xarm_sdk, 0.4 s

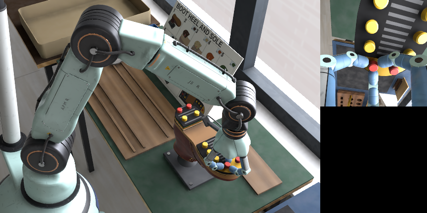R 368 -256 1025, 1 0 -100, 96 -29 1, 18, tips 0 -18 131, 15 8 131, -15 8 131. Base. Camera -129 -738 1947, 35 60 -72, 86 -50 1
arm.set_servo_cartesian([367.9, -255.8, 1025.3, 179.6, 0.1, 72.8])
arm.set_gripper_position(109)
arm.move_thumb(0.0, -18.1, 131.3)
arm.move_index(14.6, 7.7, 131.4)
arm.move_middle(-14.8, 7.6, 131.5)
base.move(0.0, 0.0, 0.0)

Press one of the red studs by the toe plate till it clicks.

arm.set_servo_cartesian([367.9, -255.8, 1030.4, 179.5, 0.1, 72.7])
arm.set_gripper_position(134)
arm.move_thumb(0.0, -19.9, 131.5)
arm.move_index(17.1, 9.4, 131.4)
arm.move_middle(-17.3, 9.3, 131.5)
base.move(-0.1, 0.0, 0.0)
